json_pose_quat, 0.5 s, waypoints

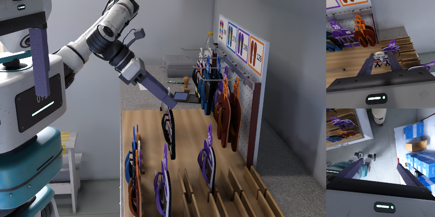R 311 -312 1345, 0 0 -100, 0 -100 0, 128. L 428 209 1182, 69 26 -68, 37 -93 1, 49. Base. Camera 702 -836 1572, -25 90 -36, 96 28 1
{"right": {"position": [0.311, -0.312, 1.345], "rotation": [0.001, -1.000, 0.000, 0.000], "gripper": 0.128}, "left": {"position": [0.428, 0.209, 1.182], "rotation": [0.069, -0.900, -0.173, -0.395], "gripper": 0.049}, "base": [0.000, 0.000, 0.000]}

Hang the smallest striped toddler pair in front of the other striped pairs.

{"right": {"rotation": [0.000, -1.000, 0.000, 0.000]}, "left": {"position": [0.413, 0.377, 1.221], "rotation": [0.079, -0.886, -0.178, -0.421], "gripper": 0.045}}
